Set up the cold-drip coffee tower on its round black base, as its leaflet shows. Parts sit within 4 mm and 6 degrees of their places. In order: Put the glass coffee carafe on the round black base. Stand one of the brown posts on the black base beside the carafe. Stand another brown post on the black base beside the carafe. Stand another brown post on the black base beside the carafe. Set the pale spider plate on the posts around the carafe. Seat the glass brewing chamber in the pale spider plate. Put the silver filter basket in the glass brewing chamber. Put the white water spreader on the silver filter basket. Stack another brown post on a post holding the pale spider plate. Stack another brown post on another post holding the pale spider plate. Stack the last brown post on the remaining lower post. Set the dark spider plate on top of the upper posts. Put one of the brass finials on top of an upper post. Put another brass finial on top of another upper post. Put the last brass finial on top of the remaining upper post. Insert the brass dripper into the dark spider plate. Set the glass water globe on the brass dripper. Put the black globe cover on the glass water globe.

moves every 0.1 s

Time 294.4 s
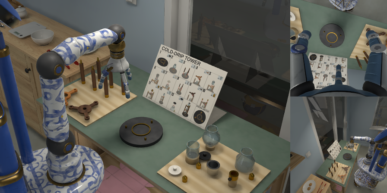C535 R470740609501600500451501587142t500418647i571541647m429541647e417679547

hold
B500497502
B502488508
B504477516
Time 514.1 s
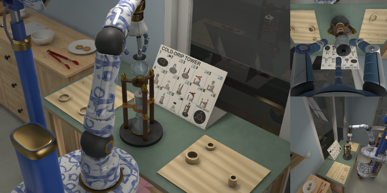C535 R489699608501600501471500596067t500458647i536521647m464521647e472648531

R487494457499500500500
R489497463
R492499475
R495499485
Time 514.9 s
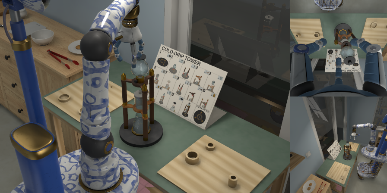C535 R485698593500600500471500596070t500457646i537522647m463522646e463643515

hold
hold
hold
hold
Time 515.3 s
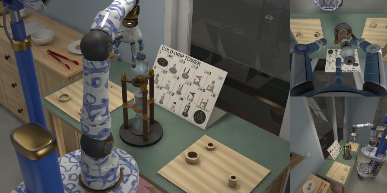C535 R485698593500600500471501596070t500457646i537522647m463522646e463643516

hold
hold
hold
hold
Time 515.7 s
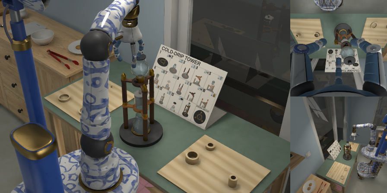C535 R485698593500600500471501596070t500457646i537522647m463522646e463643516

done
